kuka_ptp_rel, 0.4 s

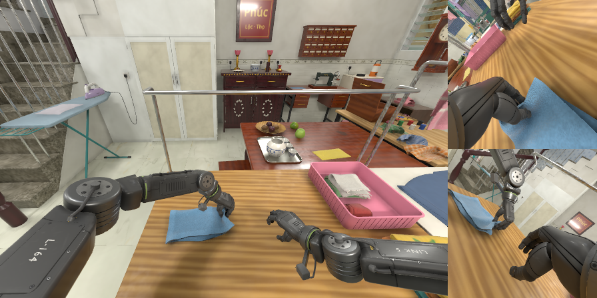R joints 89 70 -123 134 -8 -38 91, 451 -165 883, 36 20 -91, 80 43 41, 35, tips 13 16 104, 18 63 105, 3 64 105, -10 63 102, -24 65 92. L joints 82 17 -108 68 115 -45 -48, 555 -3 810, -1 10 -99, -7 99 10, 2, tips 12 -30 105, 17 -45 106, 1 -44 106, -11 -39 103, -23 -40 92. Torso joints 690. Base. Head 0 32. Camera 143 -1 1383, 85 0 -53, 0 -100 0

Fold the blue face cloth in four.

R: GRIP(35.2)
L: PTP_REL {A1 -0.07, A2 2.24, A3 1.29, A4 2.02, A5 0.54, A6 0.14, A7 -0.96}
L: GRIP(0.0)
